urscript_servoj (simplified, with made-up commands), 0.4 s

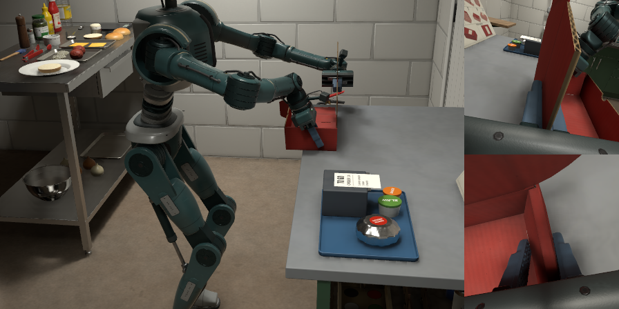R joints 80 35 -99 105 -130 72 -99, 512 -120 29, 46 -1 -89, -2 -100 0, 30. L joints 61 35 -70 56 -21 72 -101, 565 106 132, -2 -100 -6, -100 2 -2, 2. Torso joints 414. Base. Camera 532 -1845 757, -16 90 -41, 99 16 -4
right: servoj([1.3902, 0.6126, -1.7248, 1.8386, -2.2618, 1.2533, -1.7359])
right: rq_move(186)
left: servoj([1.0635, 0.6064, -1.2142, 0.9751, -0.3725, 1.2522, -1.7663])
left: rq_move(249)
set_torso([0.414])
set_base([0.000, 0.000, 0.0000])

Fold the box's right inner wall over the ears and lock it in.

right: servoj([1.3943, 0.6463, -1.7233, 1.8436, -2.2545, 1.2376, -1.7594])
right: rq_move(227)
left: servoj([1.0728, 0.6035, -1.2329, 0.9710, -0.3934, 1.2471, -1.7462])
left: rq_move(255)
